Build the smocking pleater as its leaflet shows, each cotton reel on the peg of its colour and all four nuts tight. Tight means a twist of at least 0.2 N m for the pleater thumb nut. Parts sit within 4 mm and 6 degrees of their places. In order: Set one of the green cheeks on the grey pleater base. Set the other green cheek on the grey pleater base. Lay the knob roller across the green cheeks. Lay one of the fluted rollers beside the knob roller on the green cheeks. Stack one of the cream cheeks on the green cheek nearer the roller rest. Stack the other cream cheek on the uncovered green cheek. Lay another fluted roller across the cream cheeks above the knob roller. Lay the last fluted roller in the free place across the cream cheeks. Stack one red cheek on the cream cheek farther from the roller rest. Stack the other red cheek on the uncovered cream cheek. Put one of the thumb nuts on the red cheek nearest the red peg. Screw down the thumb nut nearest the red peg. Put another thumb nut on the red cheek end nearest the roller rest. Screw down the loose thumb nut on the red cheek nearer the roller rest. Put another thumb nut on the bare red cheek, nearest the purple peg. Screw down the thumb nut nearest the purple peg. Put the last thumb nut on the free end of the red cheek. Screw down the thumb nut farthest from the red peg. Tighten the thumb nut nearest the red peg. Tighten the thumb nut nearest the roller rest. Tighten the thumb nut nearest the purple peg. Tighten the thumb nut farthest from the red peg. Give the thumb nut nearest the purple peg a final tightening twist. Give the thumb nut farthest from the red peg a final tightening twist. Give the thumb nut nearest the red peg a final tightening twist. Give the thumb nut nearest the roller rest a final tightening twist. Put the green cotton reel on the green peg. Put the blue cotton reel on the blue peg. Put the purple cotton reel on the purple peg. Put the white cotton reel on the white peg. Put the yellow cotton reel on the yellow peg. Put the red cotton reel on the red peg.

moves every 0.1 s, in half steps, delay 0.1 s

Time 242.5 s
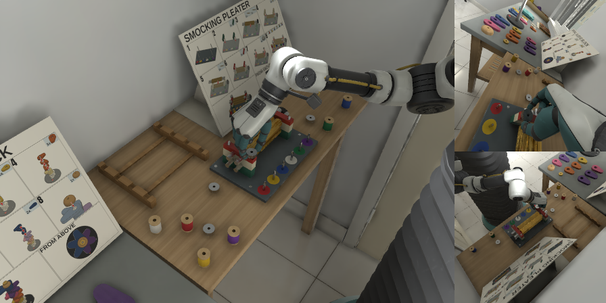C545 R520672421500600500422500438016t514525624i516567625m507545570r490541562l479540556e616630432

Rt486505500i513495500
Rt487508500i513492500
Rt494509500i506492500
Rt503511499i498490498
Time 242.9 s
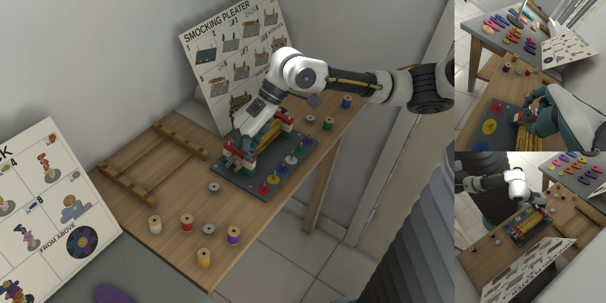C545 R520672421500600500422500438009t499529624i531562625m507545570r490541562l479540556e616630432

Rt510514499i492486496
Rt512513498i492485495
Rt513508499i493488496
Rt513508499
